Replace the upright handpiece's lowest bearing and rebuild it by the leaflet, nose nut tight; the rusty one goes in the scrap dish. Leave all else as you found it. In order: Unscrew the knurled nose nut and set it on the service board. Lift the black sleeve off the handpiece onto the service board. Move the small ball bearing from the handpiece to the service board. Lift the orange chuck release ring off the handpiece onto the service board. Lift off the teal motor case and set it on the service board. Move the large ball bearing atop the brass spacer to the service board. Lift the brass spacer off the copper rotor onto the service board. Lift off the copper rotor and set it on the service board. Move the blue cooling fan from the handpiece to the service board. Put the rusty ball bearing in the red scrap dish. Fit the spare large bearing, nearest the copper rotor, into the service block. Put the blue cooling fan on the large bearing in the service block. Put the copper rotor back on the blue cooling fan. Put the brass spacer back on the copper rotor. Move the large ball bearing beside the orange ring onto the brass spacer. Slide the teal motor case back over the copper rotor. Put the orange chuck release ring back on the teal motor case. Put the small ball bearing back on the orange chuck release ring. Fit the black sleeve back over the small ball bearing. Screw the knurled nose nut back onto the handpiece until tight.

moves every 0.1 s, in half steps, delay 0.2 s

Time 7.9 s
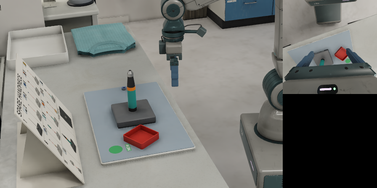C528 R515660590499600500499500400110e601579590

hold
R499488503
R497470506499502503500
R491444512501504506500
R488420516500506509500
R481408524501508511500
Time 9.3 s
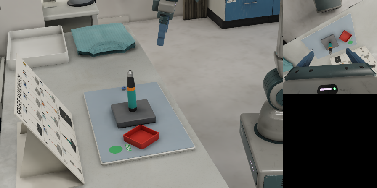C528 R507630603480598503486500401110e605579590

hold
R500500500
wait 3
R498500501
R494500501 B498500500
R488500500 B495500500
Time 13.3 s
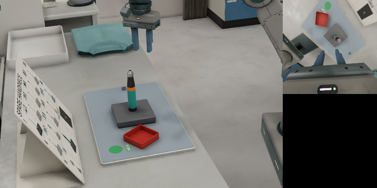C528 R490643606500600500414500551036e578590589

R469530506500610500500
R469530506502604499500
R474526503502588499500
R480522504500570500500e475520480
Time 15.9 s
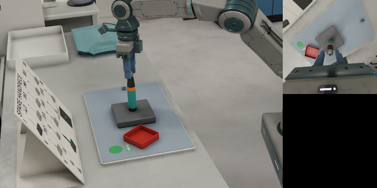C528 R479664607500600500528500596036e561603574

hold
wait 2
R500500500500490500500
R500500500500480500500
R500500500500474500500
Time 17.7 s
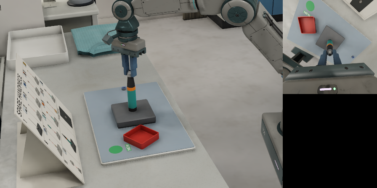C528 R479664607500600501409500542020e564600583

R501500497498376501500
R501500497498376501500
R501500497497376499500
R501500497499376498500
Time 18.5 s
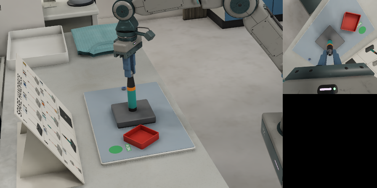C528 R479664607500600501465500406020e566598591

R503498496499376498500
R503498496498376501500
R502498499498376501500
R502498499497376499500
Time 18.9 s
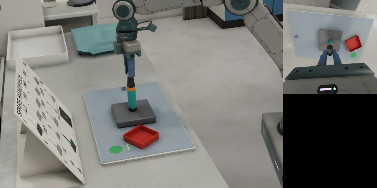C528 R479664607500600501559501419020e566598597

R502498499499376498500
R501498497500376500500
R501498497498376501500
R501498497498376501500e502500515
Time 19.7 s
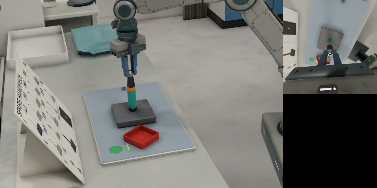C528 R479664607500600501575500566019e567598604

R501498497498442501500
R501498497498460501500
R501498497498462501500
R501500497499462498500e499506519
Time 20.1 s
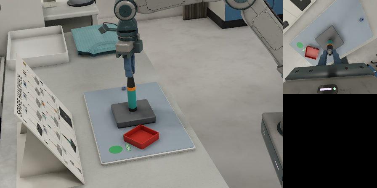C528 R479664607500600501527499596019e567599607

R501500497499464498500e496518550
R501498497497470499500e496524564
hold
R501498497498496501500
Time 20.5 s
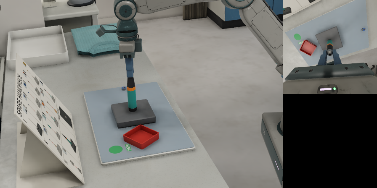C528 R479664607500600501499499600020e567601615

hold
hold
R500500500500500500500
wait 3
R502500499500500500511
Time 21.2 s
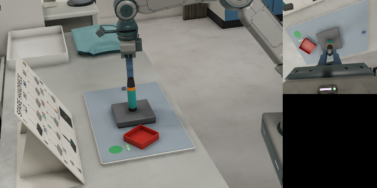C528 R479664607500600500496500600019e567602617

hold
R500500500
hold
R500500500500516500500
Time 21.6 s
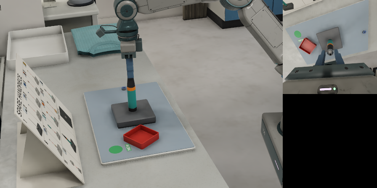C528 R480664607500600500496500600030e567602617

R500498500500560500500
R501498497500600500500
R501498497500620500500
R500500500500624500500
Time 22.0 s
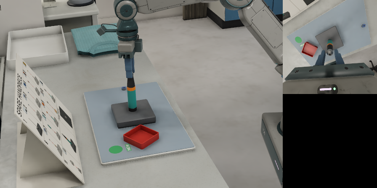C528 R479664607500600500523500597030e567601616

R500500500500624500500
R500500500502622499500
R500500500502622499500
R498500501500624500500
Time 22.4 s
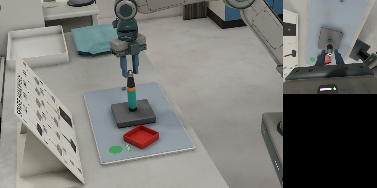C528 R480664607500600500590500544030e567599611

R500498500500624500500
R502498499499624498500
R500500500501624497500
R500502500502624499500
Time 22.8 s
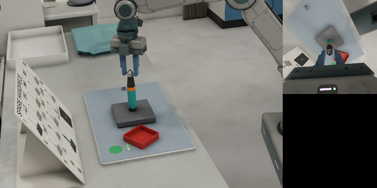C528 R480664607500600500591500459030e567598606

R500500500502622499500
R502500499500622500500
R500500500500624500500
R500500500500624500500
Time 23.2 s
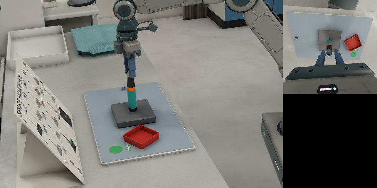C528 R480664607500600500527500404030e567598601

R500498500500624500500
R501500502502622499500
R500500500501622497500
R500500500500624500500
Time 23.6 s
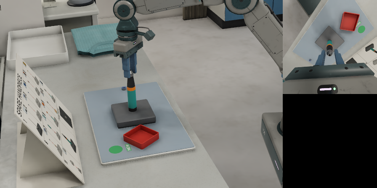C528 R480664607500600500434500425030e566597595

R500500500500624500500
R500500500500624500500
R498500501500624500500
R500502500502624499500
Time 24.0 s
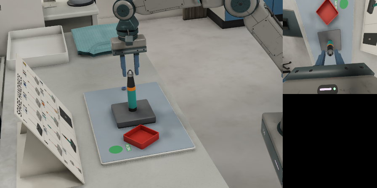C528 R480664607500600500400500503030e566598591

R502500499502622499500
R500500500500622500500e497504486
R501500502500624500500
R501500502500614500500
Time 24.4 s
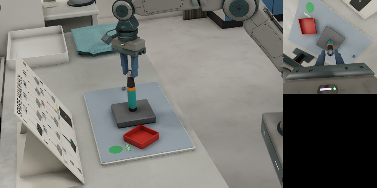C528 R479664607500600500438500579030e565599587

R499500498500584500500
R500500500500554500500
R499500503502540499500
R499500498502538499500
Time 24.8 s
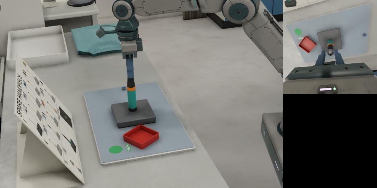C528 R480664607500600500493500600030e564599584

R500500500500538500500e492506477
R501502502500538500500e485518451
R500500500500524500500e484518454
R498500497500510500470
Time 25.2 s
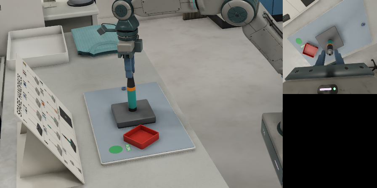C528 R480664607500600500524500597030e562601578

R501498502
hold
hold
hold
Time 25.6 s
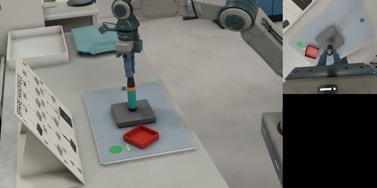C528 R479664607500600500529500596021e561602575

hold
R502500499500450500500
R502500499500402500500
R502500499500378500500
R501500497498376501500
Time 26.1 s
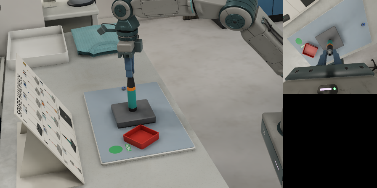C528 R479664607500600500496500600021e562601577

R501500497497374499500
R501498497497374499500
R501498497497374499500
R501498497498374501500
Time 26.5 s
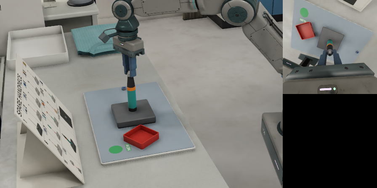C528 R479664607500600501428500569021e563600581

R501498497498374501500
R501498497498376501500
R501498497498376501500
R501498497498374501500
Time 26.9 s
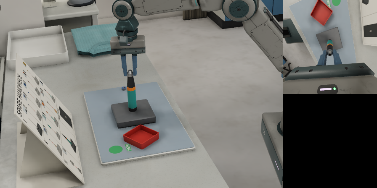C528 R479664607500600500401500488021e565599586

R501498497500374500500
R501498497500376500500
R503498496497376499500
R503498496497374499500
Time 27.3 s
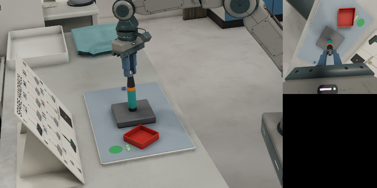C528 R479664607500600501445500416021e566598591

R503498496498374501500
R501498497498376501500
R501498497500376500500
R501498497500374500500
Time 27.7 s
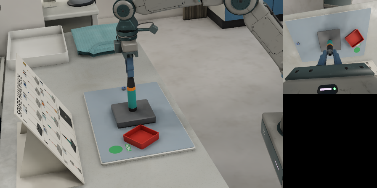C528 R479664607500600500540500408021e566597596

R501498497498374501500
R501498497497376499500
R501498497497376499500
R501498497498376501500
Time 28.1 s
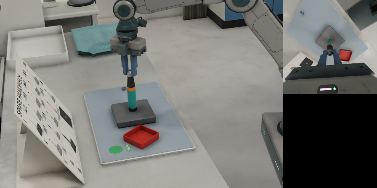C528 R479664607500600500593500462021e567598600

R501498497498376501500
R501498497498376501500
R501498497498376501500
R501498497498382501500
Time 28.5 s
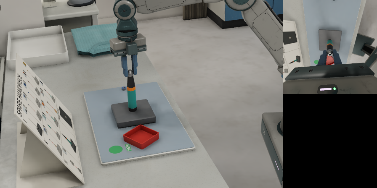C528 R479664607500600500582500557021e567598606

R501498497498410501500
R501498497498440501500
R501498497498458501500
R501498497498462501500e500500500
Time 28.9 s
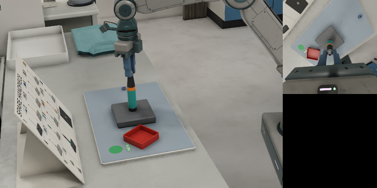C528 R479664607500600500534500594021e567599609

R501498497500462500500e500504512
R501500497500462500500e498516547
R501498497498470501500e497520557
R501496497
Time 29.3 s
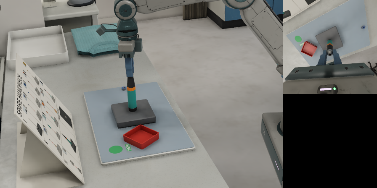C528 R479664607500600501507499600021e567599610

hold
hold
R502500499500500500500
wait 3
R500500500500500500500
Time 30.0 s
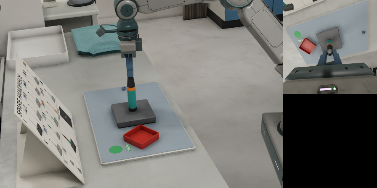C528 R479664607500600501496499600021e567602617

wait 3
R500500500500500500510
hold
R500500500500502500500
R502498499499538498500
R501498497499584498500
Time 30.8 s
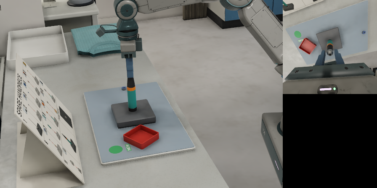C528 R479664607500600501496499600031e567602617

R501498497500614500500
R500498500500622500500
R501500502502624499500
R498500501502624499500
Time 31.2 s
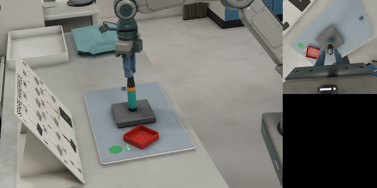C528 R480664607500600500544500590031e567601614

R499500498502622499500
R500500500500622500500
R501500502500624500500
R500500500502624499500
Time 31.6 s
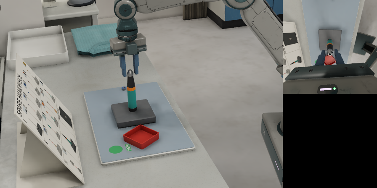C528 R479664607500600500599500513031e567599608

R500498500502624499500
R500500500500624500500
R500500500500624500500
R502500499499622498500
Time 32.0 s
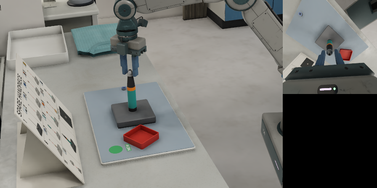C528 R479664607500600500580500440031e567598604

R500500500501622497500
R501500502502624499500
R500500500500624500500
R500500500500624500500
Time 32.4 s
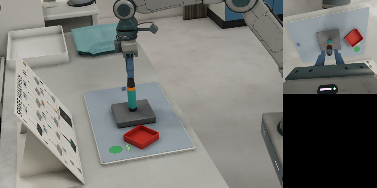C528 R480664607500600500505500400031e567598599

R500500500500622500500
R500500500502622499500
R500500500502624499500
R500500500500624500500
